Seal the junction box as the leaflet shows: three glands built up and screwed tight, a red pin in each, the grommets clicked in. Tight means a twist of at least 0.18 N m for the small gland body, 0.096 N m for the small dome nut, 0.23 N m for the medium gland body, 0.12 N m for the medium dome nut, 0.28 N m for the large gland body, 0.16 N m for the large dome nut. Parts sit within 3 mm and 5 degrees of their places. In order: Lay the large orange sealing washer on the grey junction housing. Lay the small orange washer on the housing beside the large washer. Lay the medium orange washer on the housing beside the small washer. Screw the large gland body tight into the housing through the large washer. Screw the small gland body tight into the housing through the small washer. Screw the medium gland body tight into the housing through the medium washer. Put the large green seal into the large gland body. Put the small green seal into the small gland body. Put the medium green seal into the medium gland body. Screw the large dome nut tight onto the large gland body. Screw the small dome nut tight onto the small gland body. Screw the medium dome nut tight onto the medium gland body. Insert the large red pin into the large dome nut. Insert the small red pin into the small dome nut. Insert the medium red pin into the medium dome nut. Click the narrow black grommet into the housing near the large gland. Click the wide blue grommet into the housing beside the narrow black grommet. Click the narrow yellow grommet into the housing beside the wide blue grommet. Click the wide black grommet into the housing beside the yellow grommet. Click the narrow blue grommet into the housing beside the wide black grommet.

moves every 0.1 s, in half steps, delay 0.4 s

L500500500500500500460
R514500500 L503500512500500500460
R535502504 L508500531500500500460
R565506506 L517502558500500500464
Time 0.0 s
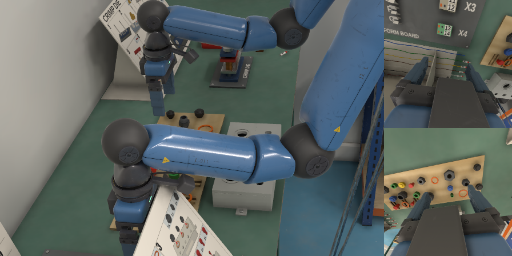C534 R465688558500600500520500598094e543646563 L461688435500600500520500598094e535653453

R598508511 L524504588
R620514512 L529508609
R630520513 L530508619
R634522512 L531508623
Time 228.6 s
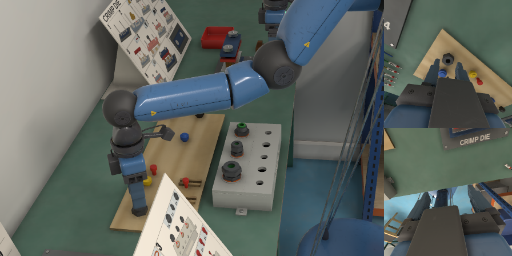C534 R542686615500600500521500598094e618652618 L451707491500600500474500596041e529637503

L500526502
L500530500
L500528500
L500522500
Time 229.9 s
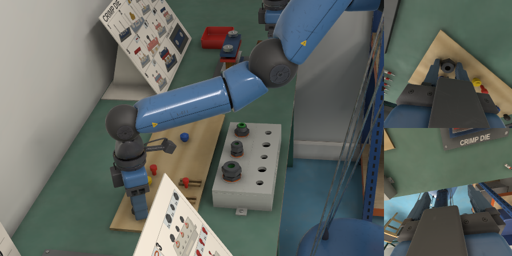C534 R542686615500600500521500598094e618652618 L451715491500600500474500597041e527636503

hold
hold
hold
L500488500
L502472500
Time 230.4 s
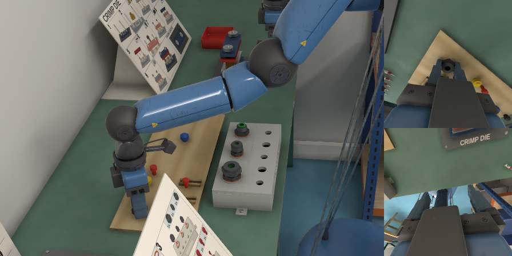C534 R542686615500600500521500598094e618652618 L451715491500600500474500597031e527636503

L502452502500492500500
L509436507502480502500
L536438532504460502500
L568450558506442503500
L588468576506426503500
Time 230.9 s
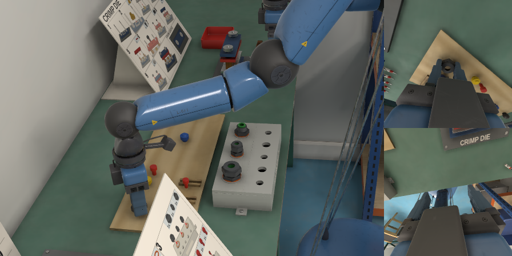C534 R541686615500600500521500598094e618652618 L451711491500600500473500596031e529637504

L597482583510414501500
L599490587512408501500
L599492587512406501500
L599494587514408500500
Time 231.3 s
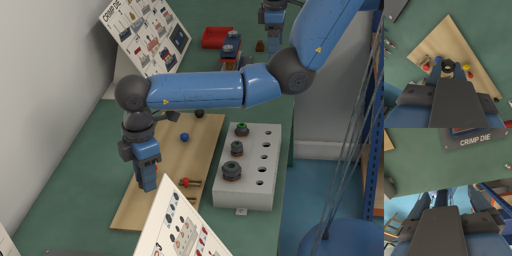C534 R541686615500600500521500598094e618652618 L461699500496600503441496581031e545646508

L597494585516412498500
L594492581518414498500
L592492579518414496500
L583496572518420496500
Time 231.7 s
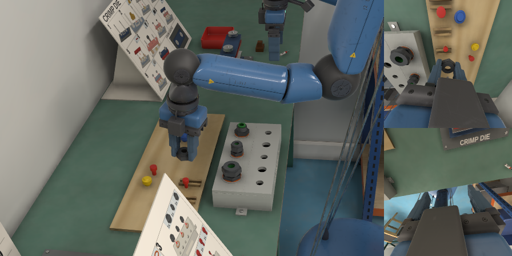C534 R542686616500600500521500598094e618652618 L482696519491599507403490523031e569652512

L570502560518428496500
L549508542514444496500
L527512525510464497500
L512514513506480497500
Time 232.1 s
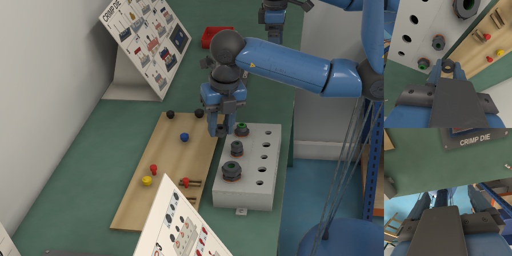C534 R542686615500600500521500598094e618652618 L503694536487598512409493458031e588653509

L505512505
L502508502
hold
hold
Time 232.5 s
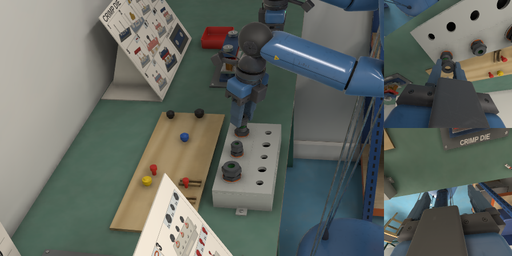C534 R542686615500600500521500598094e618652618 L512696544484598515431499428031e594652506

hold
L500502498
L500508498
L500510500
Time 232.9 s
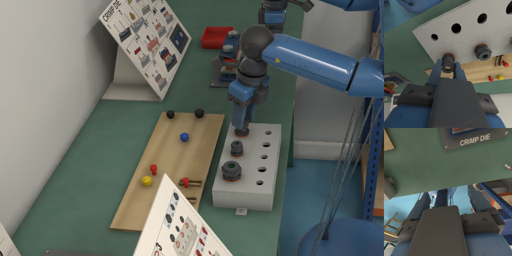C534 R542686615500600500521500598094e618652618 L512697545484598515432500427031e595652505

L500506500
L500504500
L498502502
L497502504
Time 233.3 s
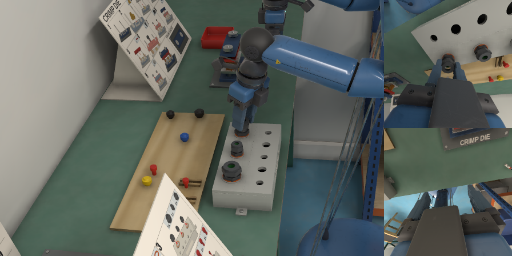C534 R542686615500600500521500598094e618652618 L512699544484598515432500427031e595652505

L496500502498500498500
L498500500493500493500
L498500502488500487500
L498500502484500484500
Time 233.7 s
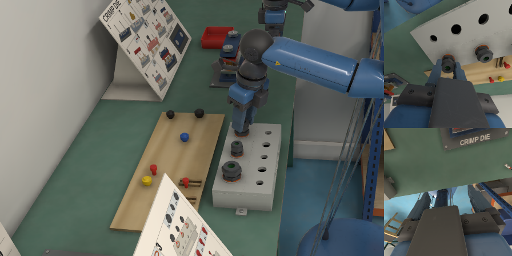C534 R542686615500600500521500598094e618652618 L512699545484598515432500427031e594652505

L500500500484500482500
L500502500488500485500
L500502500493500493500
L502502500
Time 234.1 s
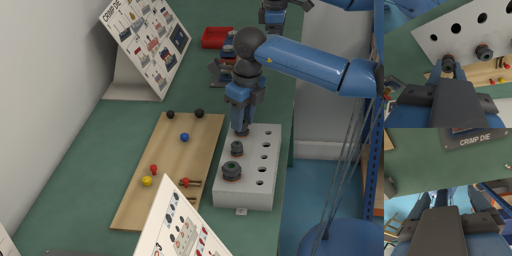C534 R542686615500600500521500598094e618652618 L512699545493600506432500427031e588653508

L500502500500500500500
hold
hold
L500502500500504500500
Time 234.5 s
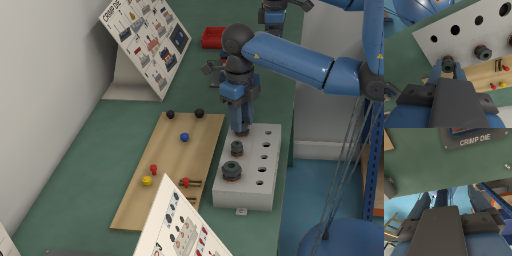C534 R541686615500600500521500598094e618652618 L512700545500600500432500427031e583653510

L500502500500522500500
L500502500500546500500
L500502500500574500500
L500502500500598500500
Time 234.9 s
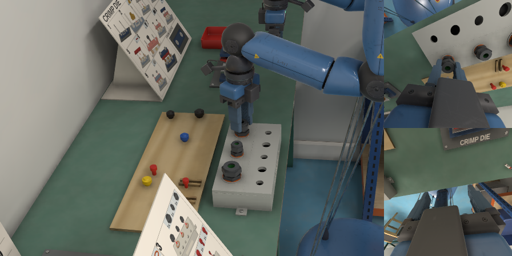C534 R542686615500600500521500598094e618652618 L512700545500600500431500428031e583653510

L500502500500606500500
L502502500500608500500
L502502500500610500500
L502502500500608500500
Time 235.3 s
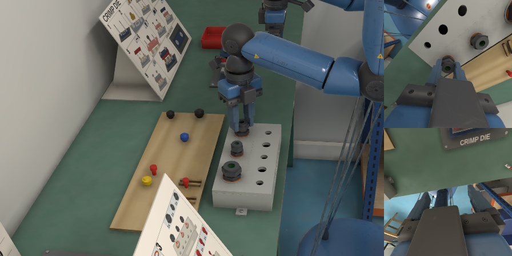C534 R542686615500600500521500598094e618652618 L512700545500600500404500473031e583653510

L502502500500608500500
L502502500500608500500
L502502500500608500500
L502502500500608500500
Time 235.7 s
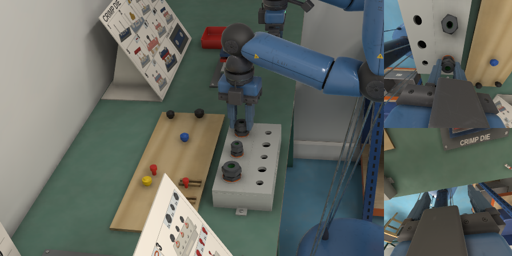C534 R541686615500600500521500598094e618652618 L512700545500600500415500553031e583653510

L502502500500608500500
L502502500500606500500
L502502500500606500500
L502502500500608500500
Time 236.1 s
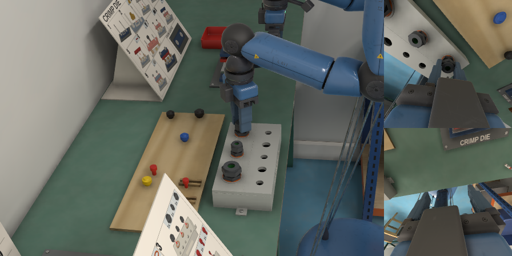C534 R542686615500600500521500598094e618652618 L512700545500600500482500598031e583653510

L502502500500608500500
L500502500500608500500
L500502500500608500500
L500502500500606500500
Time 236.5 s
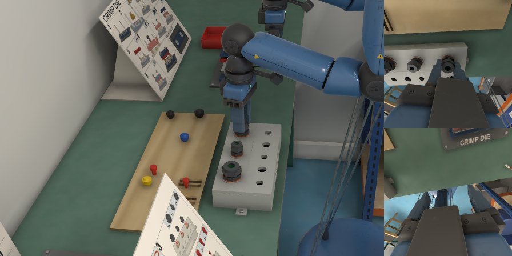C534 R542686615500600500521500598094e618652618 L512700545500600500560500580031e583653510

L500502500500606500500
L500502500500608500500
L500502500500608500500
L500502500500608500500
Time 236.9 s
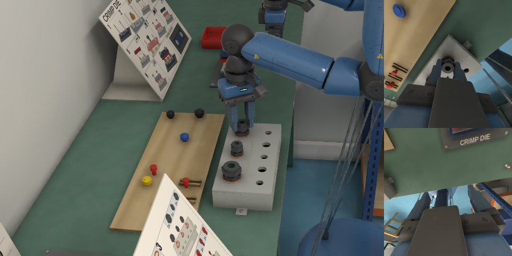C534 R542686615500600500521500598094e618652618 L512700545500600500600500509031e583653510

L500502500500608500500
L500502500500606500500
L500502500500606500500
L500500500500604500500
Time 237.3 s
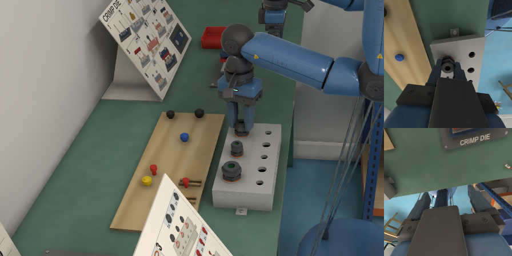C534 R542686615500600500521500598094e618652618 L512700545500600500574500433031e583653510

L500500500500584500500
L500500500500560500500
L500500500500532500500
hold
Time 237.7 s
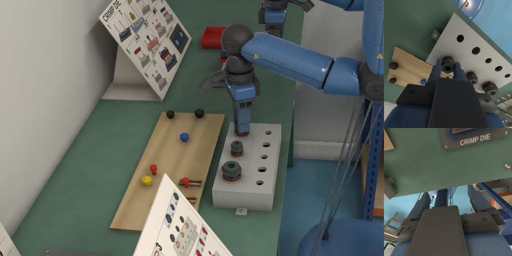C534 R542686615500600500521500598094e618652618 L512700545500600500502500400031e583653510

hold
L500500500500500500514
L500500500500500500511
L500500500500498500500
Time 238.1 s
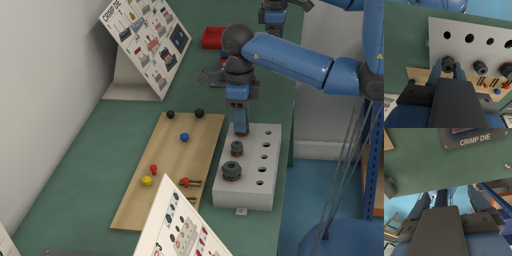C534 R542686615500600500521500598094e618652618 L512700545500600500474500404031e583653510

L500500500500494500500
L500500500500478500500
L500500500500456500500
L500500500500424500500
L500500500500398500500
L500500500500388500500
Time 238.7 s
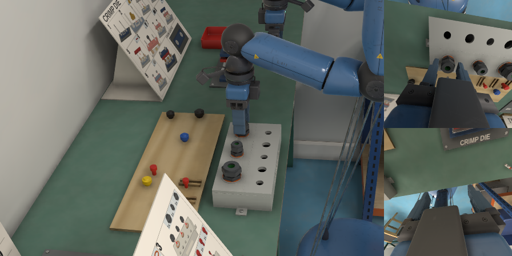C534 R542686615500600500521500598094e618652618 L512700545500600500478500402045e583653510

L500498500500386500500
L502498500500388500500
L502500500500386500500
L500500500500386500500
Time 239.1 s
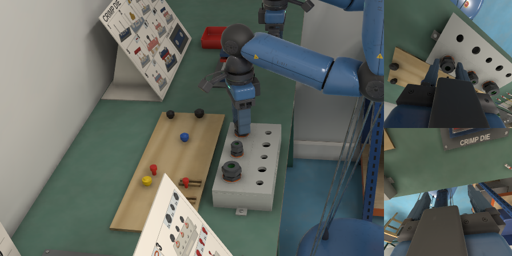C534 R542686615500600500521500598094e618652618 L512701545500600500540500409042e583653510

L500500500500386500500
L500498500500386500500
L500498500500388500500
L500500500500388500500
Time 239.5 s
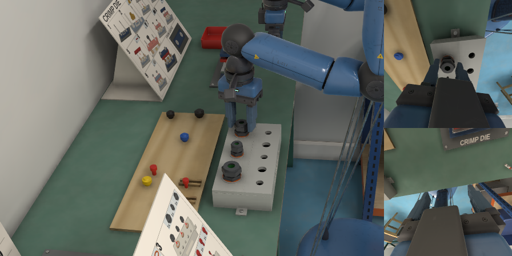C534 R542686615500600500521500598094e618652618 L512700545500600500596500473042e583653510

L500500500500386500500
L500500500500386500500
L500500500500386500500
L500500500500386500500
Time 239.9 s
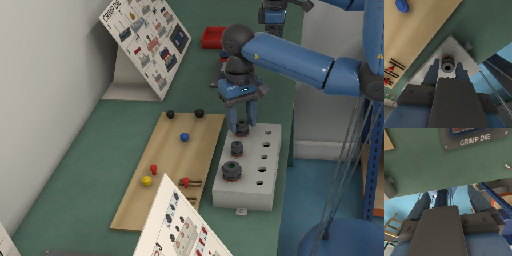C534 R542686615500600500521500598094e618652618 L512700545500600500583500556042e583653510

L500500500500386500500
L500500500500386500500
L500498500500386500500
L500498500500386500500
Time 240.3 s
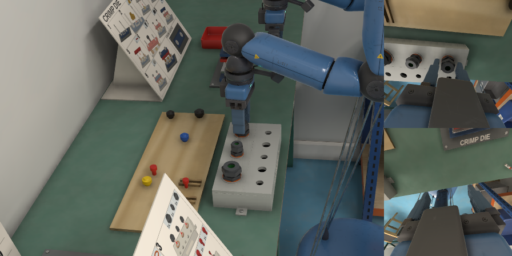C534 R542686615500600500521500598094e618652618 L512700545500600500509500600042e583653510

L500500500500388500500
L502500500500388500500
L502500500500390500500
L500500500500412500500
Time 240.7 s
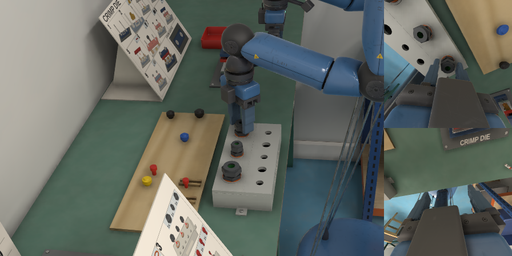C534 R542686615500600500521500598094e618652618 L512700545500600500429500570042e583653510

L500500500500440502500
L500500500500470502500
hold
hold
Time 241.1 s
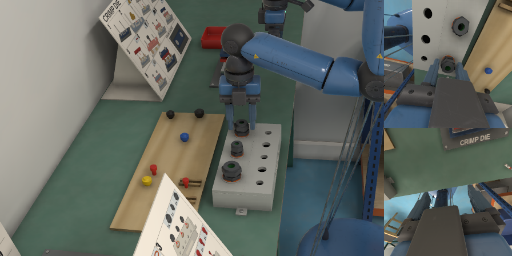C534 R542686615500600500521500598094e618652618 L512700545501600500400501494042e583653510

L500498500500500500460
L500498500500500500460
L500500500500500500460
L500500500500504500500
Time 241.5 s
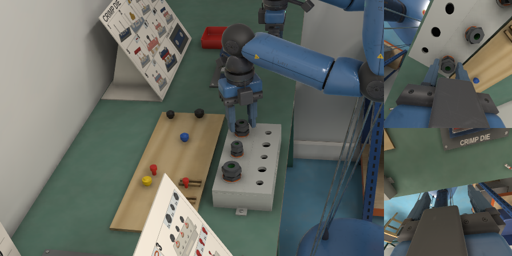C534 R542686615500600500521500598094e618652618 L512700545500600500403500475042e583653510

L500500500500522500490
L500500500500546500490
L500500500500576500490
L500500500500602500500
L500500500500612500500
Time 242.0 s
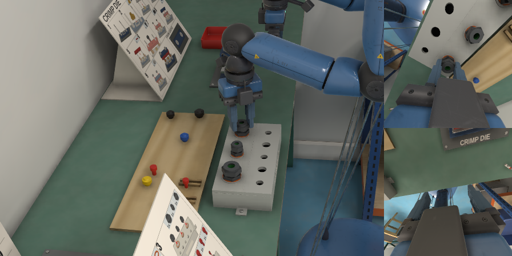C534 R542686615500600500521500598094e618652618 L512700545500600500402500478032e583653510

L500500500500614500500
L502500500500614500500
L502500500500614500500
L502500500500612498500
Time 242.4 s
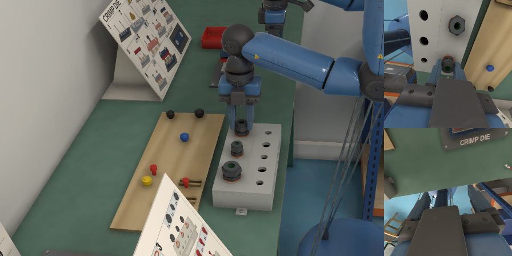C534 R542686615500600500521500598094e618652618 L512700545500600500409500541031e583653510

L502500500498612498500
L502500500498614500500
L502500500498614498500
L502500500498614500500
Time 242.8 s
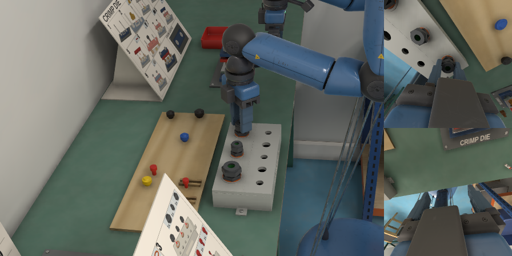C534 R541686615500600500521500598094e618652618 L512700545499600501473499596031e583653510

L502500500498614500500
L500500500498614500500
L500500500500614500500
L500500500498614500500
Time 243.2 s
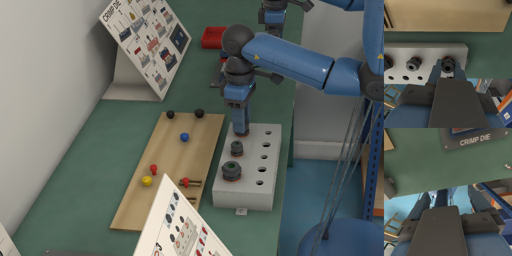C534 R541686615500600500521500598094e618652618 L512700545500600500557500582031e583653510

L500500500498614502500
L500500500500614500500
L500500500500614500500
L500500500500614502500
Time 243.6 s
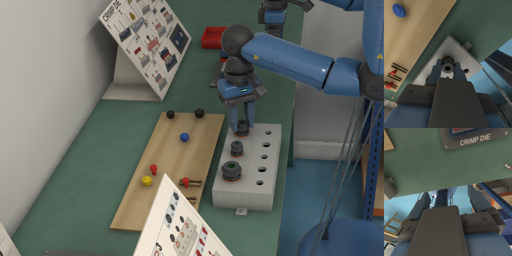C534 R542686615500600500521500598094e618652618 L512701545500600500600500509031e583653510

L500500500500614502500
L500500500500614500500
L500500500500608500500
L500500500500586500500
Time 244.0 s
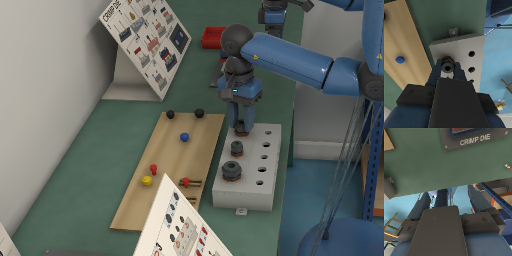C534 R542686615500600500521500598094e618652618 L512701545500600500570500429031e583653510

L500500500500560500500
L500500500500532500500
hold
hold
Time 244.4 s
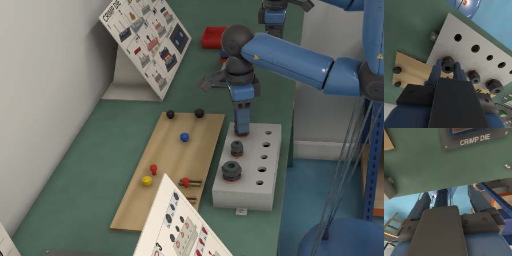C534 R542686615500600500521500598094e618652618 L512701545500600500494500400032e583653510

L500500500500500502515
L500500500500500502511
hold
L500500500500496500500
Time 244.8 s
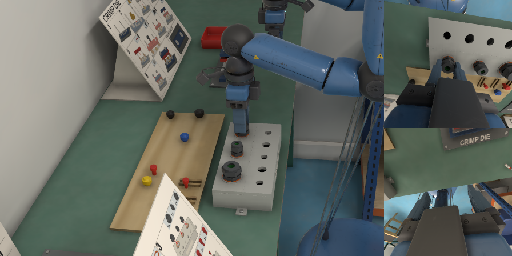C534 R542686615500600500521500598094e618652618 L512701545500600500474500403031e583653510

L500500500500478500500
L500500500500454500500
L500500500500424500500
L500498500500398500500
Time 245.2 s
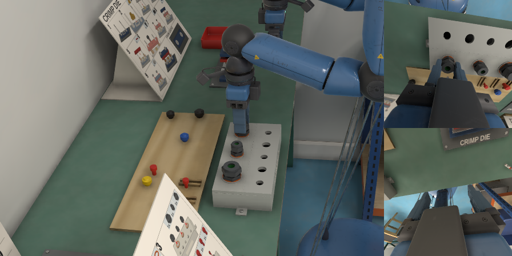C534 R542686615500600500521500598094e618652618 L512701545500600500474500403046e583653510

L500498500500388500500
L500500500500386500500
L500500500500386500500
L502500500500386500500
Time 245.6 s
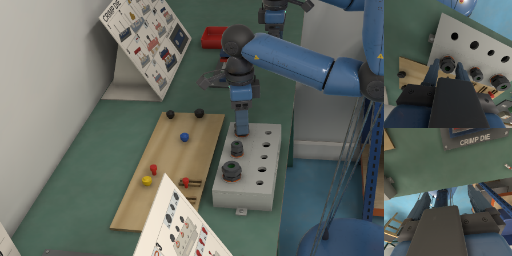C534 R542686615500600500521500598094e618652618 L512701545500600500520500402043e583653510

L500500500500388498500
L500500500500388498500
L500500500500386500500
L500500500500386500500
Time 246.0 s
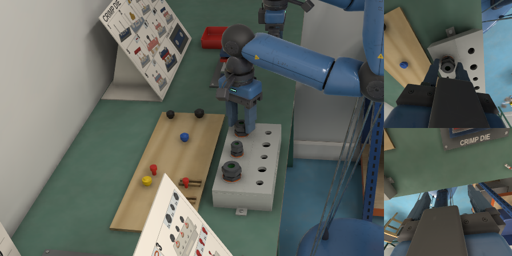C534 R542686615500600500521500598094e618652618 L512701545500600500588501453043e583653510

L500498500500386500500
L500498500500386500500
L500500500500386500500
L500500500500386500500
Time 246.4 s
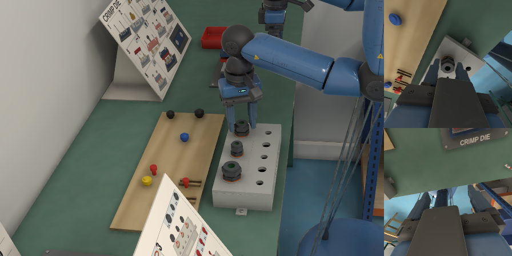C534 R542686615500600500521500598094e618652618 L512701545500600500593500537043e583653510

L500500500500388500500
L500500500500388500500
L500500500500386500500
L500498500500386500500
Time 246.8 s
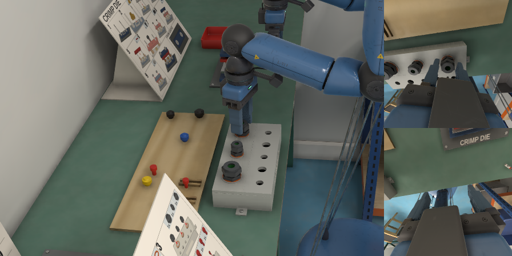C534 R542686615500600500521500598094e618652618 L512701545500600500530500595043e583653510

L500498500500386500500
L500500500500386500500
L502500500500386500500
L500500500500392500500
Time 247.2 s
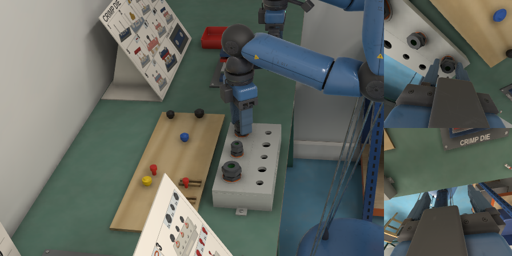C534 R542686615500600500521500598094e618652618 L512701545500600500446500584043e583653510

L500500500500414500500
L500500500500440502500
L500498500500468502500
hold
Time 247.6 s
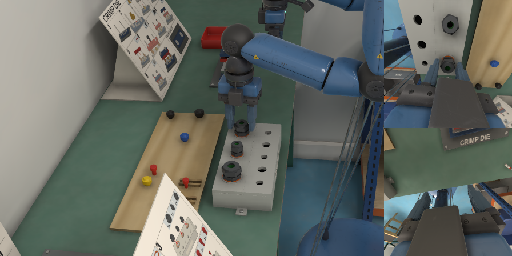C534 R542686615500600500521500598094e618652618 L512701545500600500401500512042e583653510

hold
hold
L500500500500500500460
L500500500500502500460
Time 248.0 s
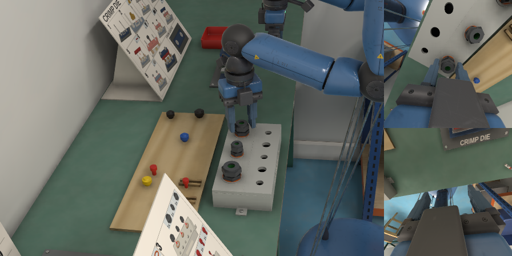C534 R542686615500600500521500598094e618652618 L512701545500600500403500474042e583653510

L502500500500502500460
L502500500500504500500
L500500500500522498490
L500500500500544498490
L500500500500572500490
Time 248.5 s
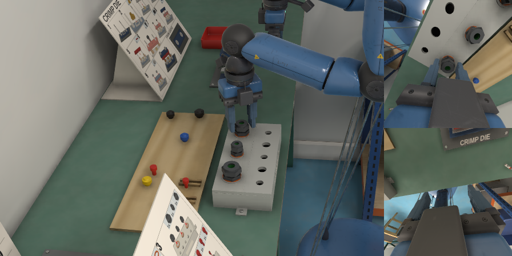C534 R542686615500600500521500598094e618652618 L512701545500600500403500475035e583653510

L500500500500594500500
L500500500500602502500
L500500500500604500500
L500500500500604500500
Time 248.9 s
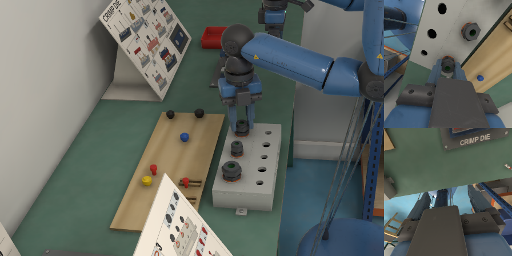C534 R542686615500600500521500598094e618652618 L512701545500600500400500499032e583653510

L500500500502604500500
L500500500500604500500
L502500500500604500500
L502500500502604500500
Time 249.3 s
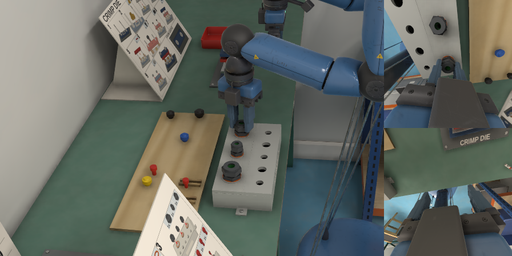C534 R542686615500600500521500598094e618652618 L512701545500600500429501570031e583653510

L502500500500604500500
L502500500500604500500
L500500500500604498500
L500500500500606498500
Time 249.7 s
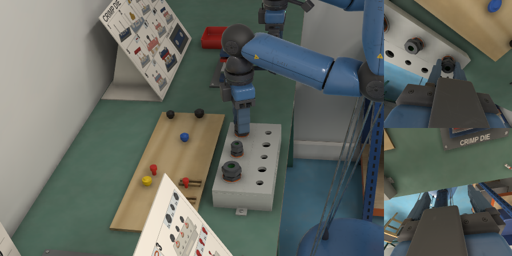C534 R541686615500600500521500598094e618652618 L512701545500600500502500600031e583653510

L500500500500606500500
L502500500500604500500
L502500500500604500500
L502500500500604500500
